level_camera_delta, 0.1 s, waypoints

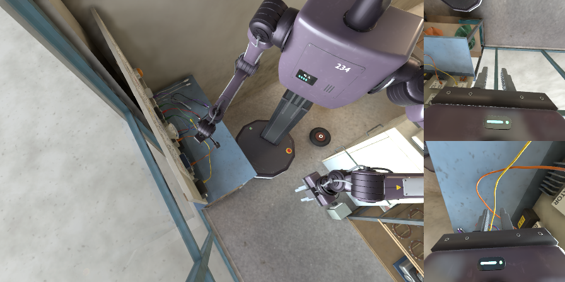R -87 1028 364, -14 98 14, -71 0 -70, 25. L 327 842 51, -26 96 -13, 46 0 -89, 30. Base. Camera 1125, -4 95 32, 100 4 0

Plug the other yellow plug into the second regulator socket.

R491525509500500500500 L500500499500499500500 B500500500
